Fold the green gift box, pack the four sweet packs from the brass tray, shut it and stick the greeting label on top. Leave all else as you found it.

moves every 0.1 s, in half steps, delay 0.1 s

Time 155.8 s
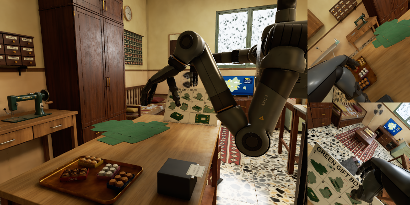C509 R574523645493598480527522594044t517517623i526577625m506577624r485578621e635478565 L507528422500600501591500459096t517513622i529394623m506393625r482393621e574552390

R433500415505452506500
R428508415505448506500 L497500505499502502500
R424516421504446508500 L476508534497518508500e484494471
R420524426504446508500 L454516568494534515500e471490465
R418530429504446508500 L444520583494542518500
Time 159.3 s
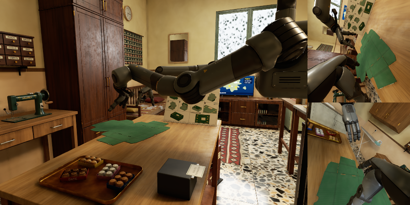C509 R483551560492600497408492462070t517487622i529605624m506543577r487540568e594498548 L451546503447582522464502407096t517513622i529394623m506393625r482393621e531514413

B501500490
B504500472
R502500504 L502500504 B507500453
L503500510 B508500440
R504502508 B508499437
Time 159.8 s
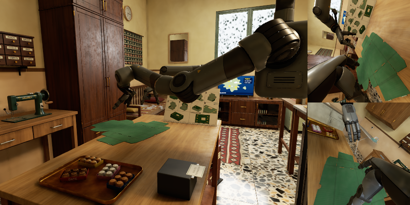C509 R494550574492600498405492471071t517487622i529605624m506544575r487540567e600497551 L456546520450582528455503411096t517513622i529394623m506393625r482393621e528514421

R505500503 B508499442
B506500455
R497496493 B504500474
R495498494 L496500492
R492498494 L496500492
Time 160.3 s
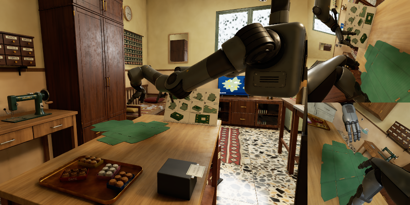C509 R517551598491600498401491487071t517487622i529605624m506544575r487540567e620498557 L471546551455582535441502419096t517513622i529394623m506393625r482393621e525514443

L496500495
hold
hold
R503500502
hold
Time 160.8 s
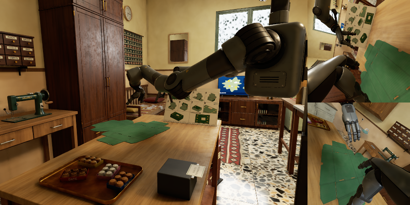C509 R515551596492600499401492486071t517487622i529605624m506544575r487540567e619497557 L470546549455582535442502419096t517513622i529394623m506393625r482393621e525514442

hold
hold
R505540503t500504501i499491501 L504534505
R511572505500502500500t500509502i498486502 L509564509500502500500
R509560504t500510502i499486499 L507552507
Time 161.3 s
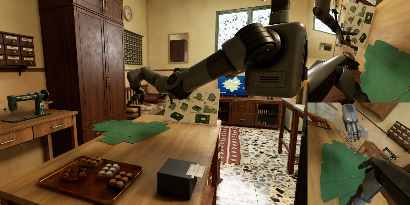C509 R516556597492600499401492487066t517489623i528600625m506544575r487540567e619499557 L471551550455582535441502419096t517513622i529394623m506393625r482393621e525514443

R502520504t500512500i499488493 L502518504
Rt500511495i499489488
Rt500510492i499489486
R500498497t500511486i499490491 L500498497
Rt500511488i500497496
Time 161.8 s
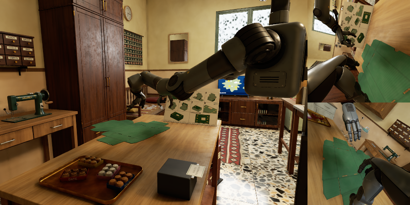C509 R517561597492600499401492487037t517508618i527578611m506544575r487540567e618502555 L471555551455582535441502419096t517513622i529394623m506393625r482393621e527515444

R497502500t500511492i500498499 L497500500
R499502502t500500501i500497499
R500500500t501506499i499488497m500499498r500500498 L498498499
Rt501502498i500498499m500499500r500501500
Rt501511495i500494498m500500499r500500498
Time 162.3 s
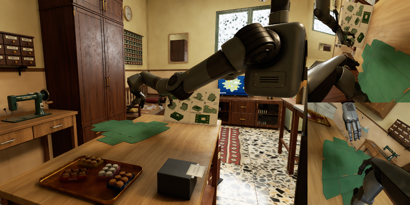C509 R517561598492600499401492487021t517519609i526568608m506544574r487540566e618502555 L471555551455582535441502419096t517513622i529394623m506393625r482393621e526515444

Rt500500499i501505501m500500501r500500501
R502504501 L502504501
R502514501e502512501 L502514501e500516500
R500528500i500501501e502530501 L500530500e500532500
R500542500e502542501 L500544500e500544500
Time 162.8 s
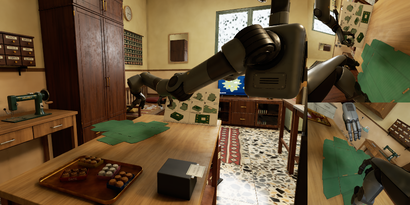C509 R517564598492600499401492487021t518521608i526572608m506543574r487540567e618503555 L471557551455582535441502419096t517513622i529394623m506393625r482393621e527516444

R500552500e498546499 L500552500e502546501
R500554500e497548498 L500554500e502544501
R500546500e498546499 L500546500e500542500
R500542500e500544500 L500540500e500544500
R500544500e500544500 L501544498e500546500
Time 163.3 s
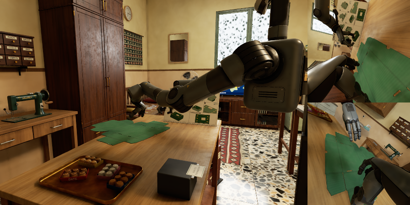C509 R517577598492600499401492487021t518520608i526572609m506543574r487540567e617515555 L471571551455582535441502419096t517513622i529394623m506393625r482393621e527528444

R500544500e500544500 L501542498e500544500
R500542500e500542500 L500542500e500542500
R500538500e502542501 L500538500e500542500
R500528500e507538505 L500528500e498540499
R500512500 L500512500
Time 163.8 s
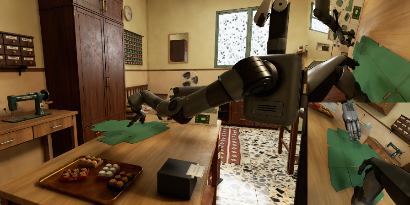C509 R517588598492600499401492487021t518520608i526572609m506543574r487540567e617527555 L471582551455582535441502419096t517513622i529394623m506393625r482393621e527540444

R501502498
hold
hold
hold
R494536498 L504524501
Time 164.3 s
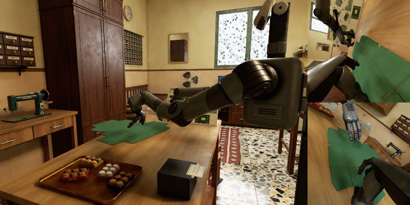C509 R517589598492600499401492487021t518520608i526572609m506543574r487540567e618529555 L471582551455582535441502419096t517513622i529394623m506393625r482393621e527543444

R490564497 L507546500
R489562495502498501500 L506558499
R492538497 L504552501
R496518495500500500500 L506538499
R497514490 L504524501
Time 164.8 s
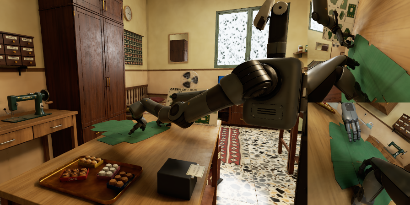C509 R515599597491600499401491487020t518520607i526572609m506543574r487540567e611532550 L472594551455582536441502419096t517513622i529394623m506393625r482393621e529545445

R492514487t500500501i500501500 L499522502
R490512486 L498520503
R491504489i500502501 L497520500
R493496493t502499501 L499520502
R492490494 L499520502
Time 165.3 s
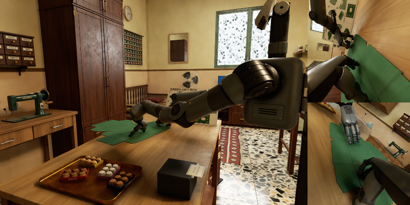C509 R514599595492600499401492487021t514520608i526573609m506543574r487540567e610532550 L472596551455581537441504420096t517513622i529393623m506393625r482393621e529545446

R490482493t504500500i500499500
R491478491t505501500 L500518503
R490478490t505502499 L500518503493500503500i500502501
R489480487t506503499
R486478485t506504498
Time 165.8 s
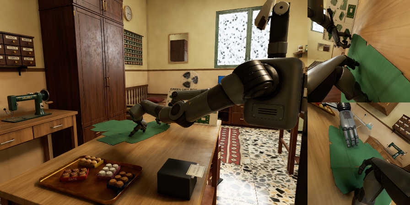C509 R514594594491600500401491487023t515518609i526572609m506543574r487540567e613532552 L472596551456582538440505420096t517513622i529394623m506393625r482393621e529544446

R484478481t506504498
R484482484t506505498
R493500495 L498520499
R503520510499500502500t506504499
R510530517497500508500
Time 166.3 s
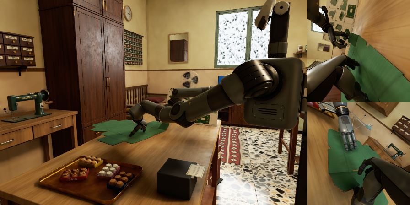C509 R513589593491600499401491487021t518520607i526572609m506543574r487540567e615530554 L473596551456581538440505420096t517513622i529394624m506393625r482393621e529544446

R512530518497500515500t504504500 Li500501500
R511532515496502519500t502503500
R509530511498502520500
R504524508498500513500t499501501
R499514504498500506500t498499501
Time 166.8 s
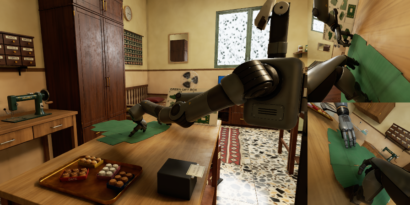C509 R516597597477597497404477487018t521523607i526572609m506543574r487540567e619536553 L472596551456582538441505420096t517513622i529392623m506393625r482393621e529544446

Rt497498501 Li500503501
Rt497498500 Li500504502
Rt498498500 L502518501
hold
Li500504501
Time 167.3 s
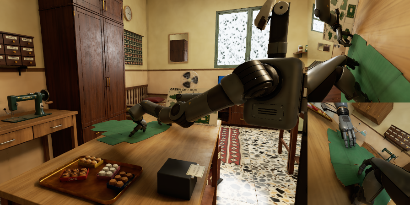C509 R515597597476597497404475487020t518521608i526572609m506543574r487540567e619537553 L472596551456582538440505420096t517513622i529393623m506393625r482393621e529544446

hold
R498504503
R497506505
R497506505500500500500 Li500504501
R498504503 L497520500
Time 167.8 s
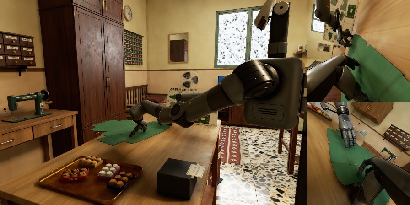C509 R515597597476597497404475487021t518520608i526572609m506543574r487540567e619537552 L473596551456582538440505420096t517513622i529394623m506393625r482393621e529545446

Li499506502
R497504500 L498520499i499508503
R499506494e514498508 Li499509503
R505508479e535504513 Li499508502
R510508468500506503500 L497522498
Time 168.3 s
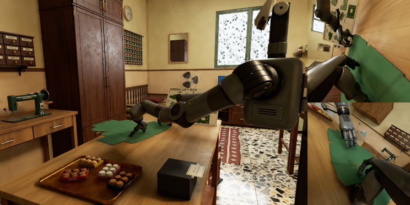C509 R516598596476597497404476487021t518520608i526572609m506543574r487540567e620537553 L473596551456582538440505420096t517513622i529395624m506393625r482393621e529545446

R512504462500518510500
R509506460498526513500 Li499508502
R498506457497530515500e565536495 L495522497i499509502
R490506459500530514500e546560474 Li499510502
R483506458501532513500e526586450 Li499511503
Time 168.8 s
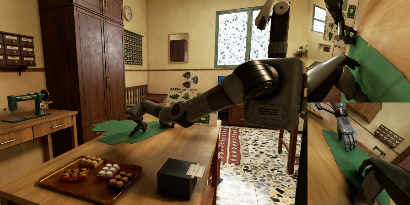C509 R518597586467594503406466506021t516521607i526572609m506543574r487540567e638541556 L473596552456581538440506420096t517513622i529396624m506393625r482393621e529544446

R475506463500538510500e501604422
R472504473501542506500e481598413 Li499511503
R474496484502540504500t502500500 Li499512502
R475486494502534501500t503500500
R473474503500524497500 Li499511502
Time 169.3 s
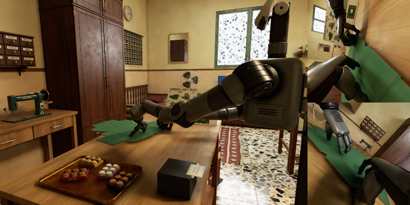C509 R513596579464592515415461535022t516520608i526572609m506543574r487540567e638563539 L473596552456581538440506420096t517513622i529399625m506393625r482393621e529545446

R469470510490508493500 Li499509502
R462472512473488493500
R470482508473484496500t502502498
R495502494503500502500t502503498
R516524474525514503500 Li500503500
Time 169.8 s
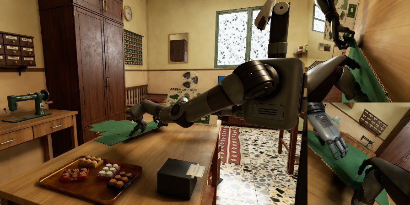C509 R508590580468595503413470539023t517518608i526572609m506543574r487540567e629558542 L472595552456581538441506420096t517513622i528406626m506393625r482393621e529545446

R520530458519514501500t503503498 Li500502500
R509526450507514500500 L501528496i500501500
R483522444502516501500t501503499
R462516443500518503500t499500501
R452510446502518504500t498499501
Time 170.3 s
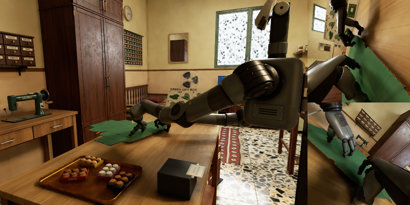C509 R509596567468593519420463547019t519522606i526572609m506543574r487540567e632569529 L472595551456581538441506419096t517513622i528405626m506393625r482393621e529545446

R455506456503514502500e459502471
R471506475502508501500e478492497
R486506492500504500500e491492506 L501526498
Rt500499501e498498503
Li500502500
